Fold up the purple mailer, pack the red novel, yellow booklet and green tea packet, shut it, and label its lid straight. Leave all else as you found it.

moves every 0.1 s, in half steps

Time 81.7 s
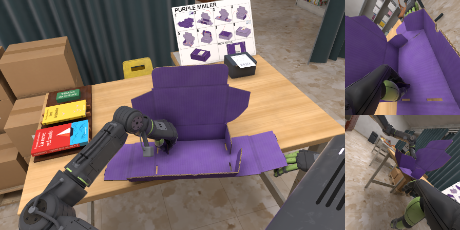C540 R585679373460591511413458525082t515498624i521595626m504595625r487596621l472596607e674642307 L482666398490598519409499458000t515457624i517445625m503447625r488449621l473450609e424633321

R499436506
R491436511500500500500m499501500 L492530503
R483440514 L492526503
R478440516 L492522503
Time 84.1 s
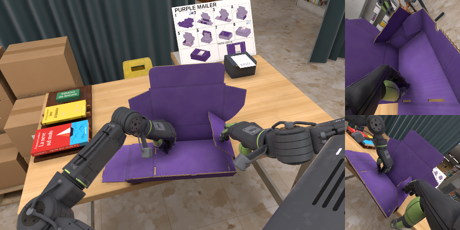C540 R535640369491597523459476588083t515498624i520597626m504595625r487596621l472596607e625601351 L481666398490597521409500458000t516457623i523444626m504447625r488450621l477451608e424633321

hold
R500504504
R492514499512510503500i502501500
R481524492531524509500i502500500
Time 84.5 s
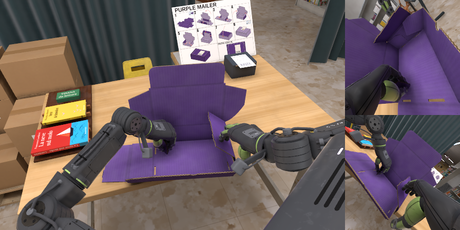C540 R534641368490595530465469588083t515498624i521598625m504595625r487596621l472596607e624601351 L481666398490597521410500457000t516457623i524444626m504448625r488450620l477451608e424633320

R476530486549522511500
R476530486561512510500e405500516
R485522490547502507500i502498501
R493510495i502497501
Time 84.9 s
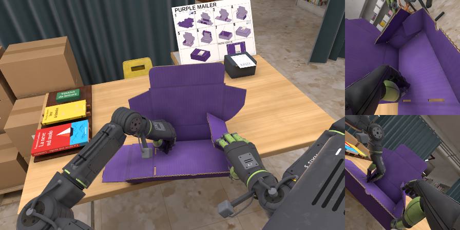C540 R530645366488577562475437573084t515498624i522599625m504595625r487596621l472596607e607601354 L481666398490597521410500457000t516457623i524444626m504448625r488450620l477451608e424633320

R500506502502500500500i501496501
Ri501495501
hold
Ri500494501
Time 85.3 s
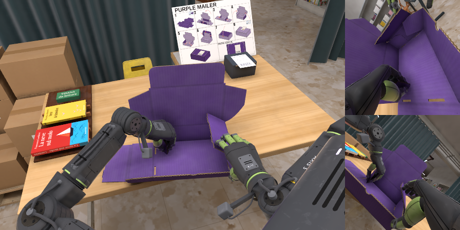C540 R530645367488577562475437573084t515498624i522599625m504595625r487596621l472596607e606602355 L481666398490597521410500457000t516457623i524444626m504448625r488450620l477451608e424633320

R499504514498496498500i500493501
R495504529498490498500
R494504539498488498500i500494501
R494506541496488498500
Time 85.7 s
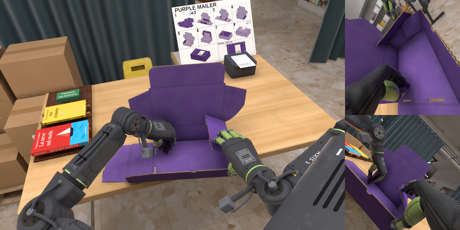C540 R528646371485578561470438572081t515497624i521592626m504595625r487596621l472596607e610602354 L481666398490597521410500457000t516457623i524444626m504448625r488450620l477451608e424633321

R494510543485488495500i500499500e535494492
R494512543471488491500i500501500
R498512534467492489500
R498512522469494491500i501501500
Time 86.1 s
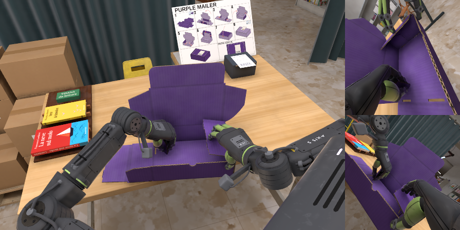C540 R527648377486589544461454580082t516497624i521593626m504595625r487596621l472596607e617601353 L481666398490597521410500457000t516457623i524444626m504448625r488450620l477451608e424633320

R500510516473496493500t499502500i501501500
R501510514475498493500i500502500
R505514514475496491500t499503501i500502500
R507516511475494491500
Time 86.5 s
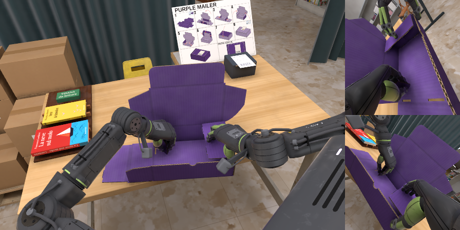C540 R527650379490596526456472586083t516497624i522595626m505595625r487596621l472596607e619600352 L481666398490597521410500457000t516457624i524444626m504448625r488450620l476450608e424633321

R507518509477490490500
R505522510479486492500t498503500e510504499
R508520499485476494500m499500500e524506495
R519516488494462497500i499500500e545510489
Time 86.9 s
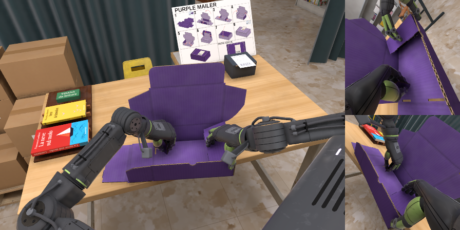C540 R528653378493599513443485581081t515499625i522595626m504596625r487598621l472596607e622601352 L481666398490597521410500457000t516457624i524444626m504448625r488450620l476450608e424633321

R525514485496452498500e557518486
R525512491496450496500t498501500
R520514498495452494500t499500500r500497501
R517514504496452496500t500498500m501499501
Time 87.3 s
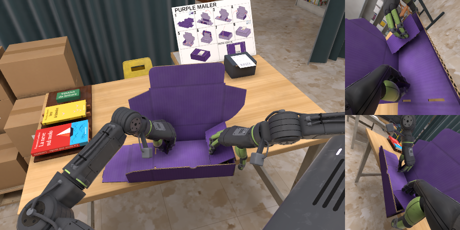C540 R533655376491599509418488556081t514500625i521595626m503597625r487597621l472596607e632604349 L481666398490597521410500457000t516457624i524444626m504448625r488450620l476451608e424633320

R513516511496452498500t501498500
R512518517496452498500r501497501
R510520517496452498500m500498500
R510518517496450498500
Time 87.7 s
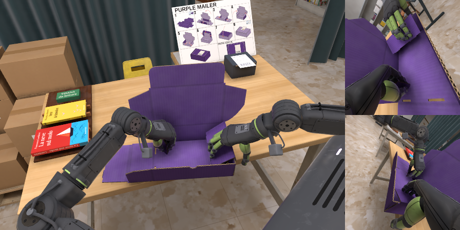C540 R535657378488599504404488524083t515498625i521595626m504597625r488596622l472596607e635612349 L481666398490597521410500457000t516457624i524444626m504448625r488450620l476451608e424633320

R512516515498450496500m500497500
R511514511498450496500r500498500
R509512505498464496500i501499500
Rm501496500
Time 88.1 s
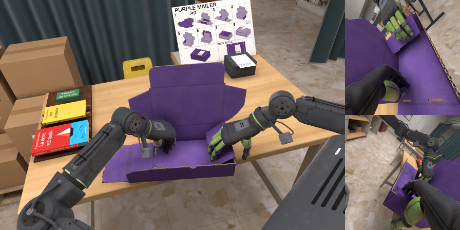C540 R536658380488599500401488496084t515498625i520598625m503597625r488595622l472596607e632621352 L481666398490597521410500457000t516457624i524444626m504448625r488450620l477451608e424633320

Ri501497500m501495500
R504510498498498496500i501496500
Ri501496501r499500500
Rt500502500i501495501m501497501l500498501
R504508502t500504500i500497501m501499501r500501500l500496502
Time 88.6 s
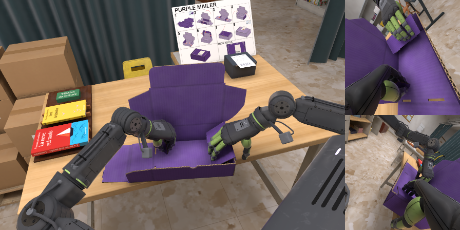C540 R536658380487599500401487495083t515499625i521597625m503597625r487595622l472595607e632621352 L481666398490597521410500457000t516457624i524444626m504448625r488450620l477451608e424633320

R502508504t500504500l500496502
R500508502500496496500t500504500i500498501m501500500l500496501
R498508502t500504500l500496501
R496508502t500504500i500499500l500495500e492492503
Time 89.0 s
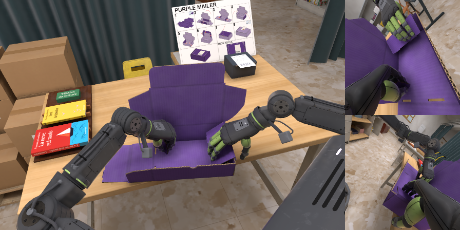C540 R535658380487599500401487494079t515504625i521597625m504598625r488595622l473587610e631621352 L481666398490597521410500457000t516457624i524444626m504448625r488450620l477451608e424633320

R496508500500500496500t500504500i500499500l500498500
R496506500t500504500i501500500l499501499
R496504502l499503498
R496504502t500503500l499504498
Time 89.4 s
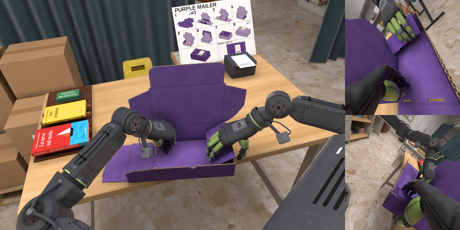C540 R534659380488599500401488494074t515508625i521598625m504597625r488595622l474582611e630620353 L481666398490597521410500457000t516457624i524444626m504448625r488450620l477451608e424633320

R494504503t500503500i500499500l499504498
R492506501t500503500l499508498
R492506503t500503500
R492504503500500496500t500503500
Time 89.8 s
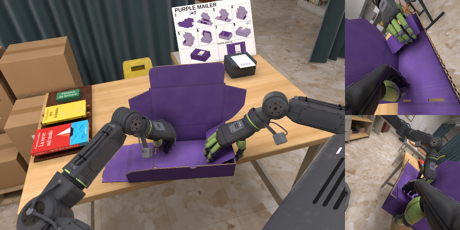C540 R532659380489599500401489494071t515512625i521597625m504597625r488595622l473588610e628620353 L481666398490597521410500457000t516457624i524444626m504448625r488450620l477451608e424633320

R492504503499500494500t500503500
R496508502501500492500
R502512504501500488500t500501500i500497501m500499500l500503499
R506514503499500490500t501514498i499490501m500495500r500499500
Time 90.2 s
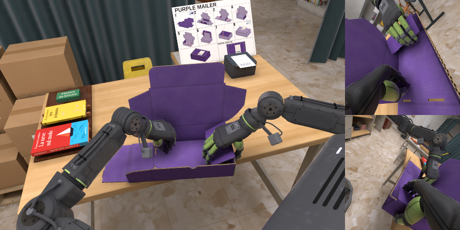C540 R532661380495600500400495494070t515513625i521598625m504597625r488595622l473591609e625618354 L481666398490597521410500457000t516457624i524444626m504448625r488450620l477451608e424633320

R506512503499500494500t502526495i499483502m500492500r500497500
R506510503500500496500t502530493i499480501m500491500r500496500l500499500
R506508503500500496500r500496500
R506512503t502529492i500476499m500491499r500496500l500496501
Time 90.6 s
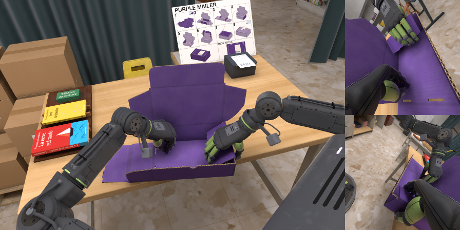C540 R533662380500600500400500494057t515520624i521595625m504591625r488592622l473591608e625618354 L481666398490597521410500457000t516457624i524444626m504448625r488450620l476451608e424633320

R508514503i500474499m500491499r500496500l500495501
R511514505r500496500
R513514505498500502500r500496500l500496501
R515512505498500504500
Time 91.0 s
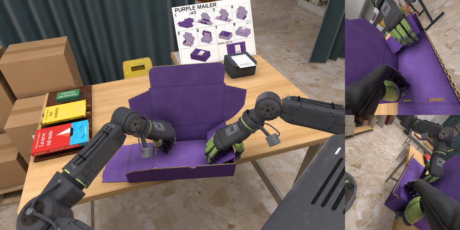C540 R533663380500600501400500494055t515522623i521594625m504589625r488590622l473590608e625618354 L481666398490597521409500458000t516457623i524444626m504448625r488450620l476450608e424633321

R515512505499500506500
R515510505
R515510505499500506500
hold
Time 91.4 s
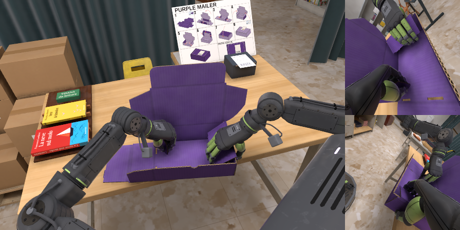C540 R534663380498600501400499494055t515522623i521594625m504589625r487590622l472590608e627619354 L481666398490597520409500458000t516457623i524444626m504447625r488450621l476450608e424633321

R512510503
hold
hold
R506502501t503524494i499478500
R500494502t501511498i500490501m500497500r500498500l500498501
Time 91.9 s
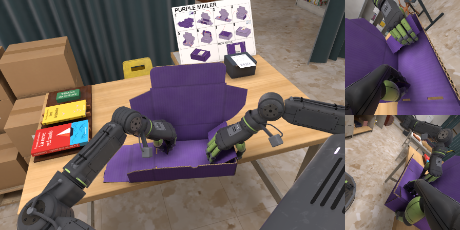C540 R534663380499600501400499494055t514521623i521594625m504589625r487590622l472590608e627619354 L482666398490597520409500458000t517457623i524444626m504447625r488450621l476450608e424633321

R496488502t500499500i500501500m500501500r500501500l500501500
R496482500499498508500t500498500i500503500m500503500r500503500l500502500
R510468495500490516500t500498500i500504500m500504500r500505500l501502499
R523460488500486522500t500488500i500503501m500505500r500506500l501503499e541510486
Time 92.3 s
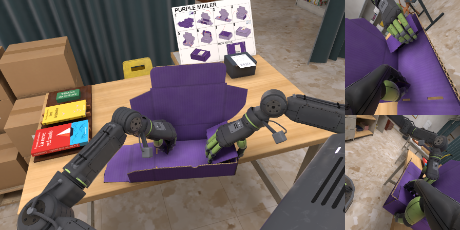C540 R534658380492600500401492490070t514515624i520603624m503597625r487596622l473591608e627619353 L482666398491597520409500458000t517457623i524444626m504447625r488449621l475450608e424633321

R524472483500504520500t501486500r501504500l500503499e548500481
R516488480501530512500i500495502r502501500
R505500475501544508500t501496500i501493502m501496500r503498500
R501502474501548506500i501492502m501495500r504495501l500499500
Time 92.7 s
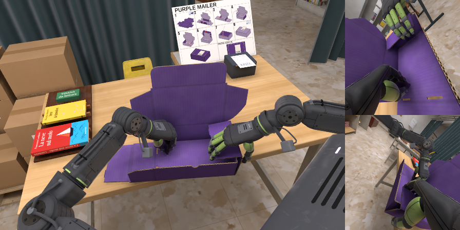C540 R535656376484599505402484512082t515503624i521601625m504600625r485604620l472595607e637616349 L482666398491597520409500458000t517457623i524444626m504447625r488449621l475450608e424633321

R497502472500550504500t500501500m501494500r504493501
R493502471500550504500i500495501m501494501r505491501l500498501
R492500477500550504500i500498500m501495501r505489501
R488500483498550502500i500498499m500498500r504487502
